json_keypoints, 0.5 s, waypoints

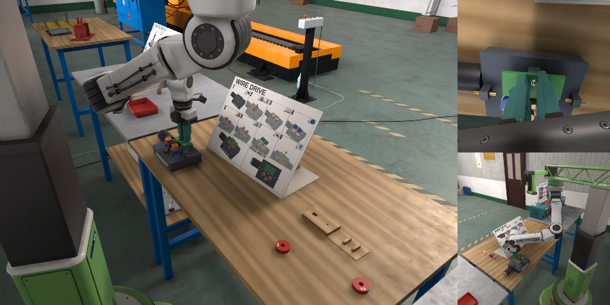R 279 446 79, 0 0 -100, 62 -79 0, 14. Base. Camera 205 -677 695, 18 83 -52, 98 -21 0
{"arm": {"points": [280.0, 446.4, 198.6, 268.9, 459.3, 78.6, 289.9, 432.6, 78.6]}, "base": [0.0, 0.0, 0.000]}

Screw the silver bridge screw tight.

{"arm": {"points": [279.9, 446.1, 198.7, 273.2, 453.6, 78.7, 285.6, 437.8, 78.7]}}
